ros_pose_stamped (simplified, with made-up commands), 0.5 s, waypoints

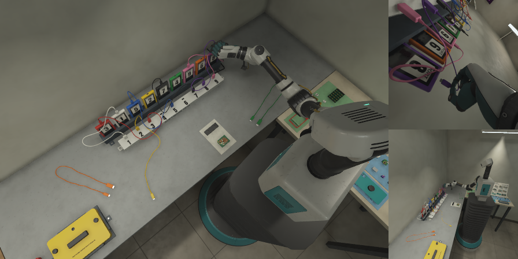R 654 -353 209, 99 -14 1, 14 99 5, 0, tips 17 38 107, 19 52 109, 7 45 66, -10 42 58, -22 40 53. Base. Camera 131 328 1143, 26 -27 -93, -71 -70 1
pose: {position: {x: 0.6542, y: -0.3529, z: 0.2088}, orientation: {x: 0.067, y: 0.702, z: -0.030, w: 0.708}}
gripper: {position: 0.0000}
thumb: {thumb_x: 0.0171, thumb_y: 0.0382, thumb_z: 0.1070}
index: {index_x: 0.0189, index_y: 0.0519, index_z: 0.1087}
middle: {middle_x: 0.0066, middle_y: 0.0446, middle_z: 0.0660}
ring: {ring_x: -0.0100, ring_y: 0.0420, ring_z: 0.0584}
little: {little_x: -0.0218, little_y: 0.0403, little_z: 0.0531}
base: {forward: 0.0000, left: 0.0000, turn_left: 0.000}

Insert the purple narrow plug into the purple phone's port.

pose: {position: {x: 0.6533, y: -0.3536, z: 0.1971}, orientation: {x: 0.082, y: 0.687, z: -0.056, w: 0.720}}
thumb: {thumb_x: 0.0192, thumb_y: 0.0512, thumb_z: 0.0989}
index: {index_x: 0.0219, index_y: 0.0388, index_z: 0.0998}
middle: {middle_x: 0.0066, middle_y: 0.0446, middle_z: 0.0640}
ring: {ring_x: -0.0100, ring_y: 0.0425, ring_z: 0.0569}
little: {little_x: -0.0212, little_y: 0.0409, little_z: 0.0526}
base: {forward: 0.0000, left: 0.0002, turn_left: 0.000}
